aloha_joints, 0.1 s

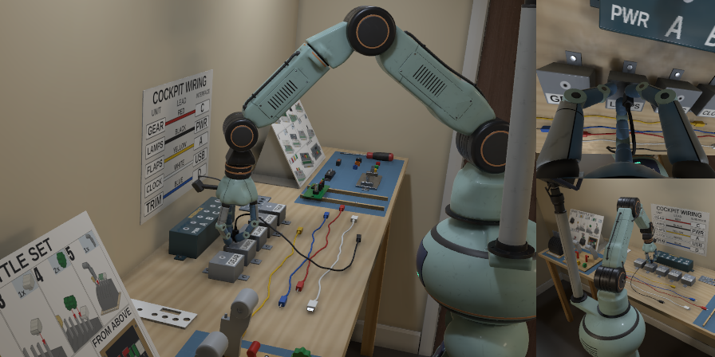R joints -19 43 91 -7 42 134, 521 165 59, 1 -6 -100, -34 -94 5, 15, tips 0 -23 147, 12 1 143, -11 -1 142. Torso joints 319. Base. Camera 95 1558 636, 24 -93 -29, -96 -27 7
[-0.331, 0.754, 1.596, -0.125, 0.738, 2.343, 0.10, 0.000, -0.023, 0.147, 0.012, 0.001, 0.143, -0.011, -0.001, 0.142, 0.319, 0.000, 0.000, 0.000]

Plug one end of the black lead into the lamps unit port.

[-0.329, 0.769, 1.592, -0.127, 0.731, 2.344, 0.00, 0.000, -0.023, 0.147, -0.003, -0.001, 0.136, 0.003, 0.000, 0.136, 0.318, 0.000, 0.000, 0.000]
